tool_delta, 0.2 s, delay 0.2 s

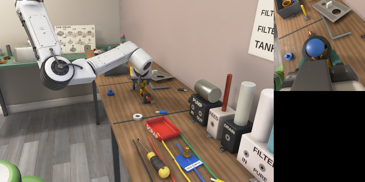R 15 418 1035, 0 71 70, 100 0 1, 57. Camera 497, -1 41 91, 100 1 0

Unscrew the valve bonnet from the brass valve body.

R500501499443500557500
